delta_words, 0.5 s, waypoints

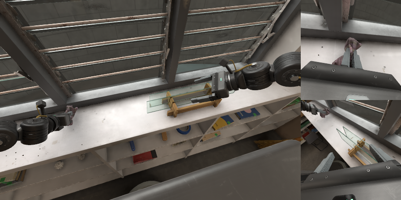R 202 405 382, -74 62 26, 33 0 94, 110. L -421 546 351, -8 65 76, 100 0 10, 8. Base. Camera 614, 0 78 63, 100 0 0

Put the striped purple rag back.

R right 0 open 1 L down 9 tipaway 0 close 2 B500500500
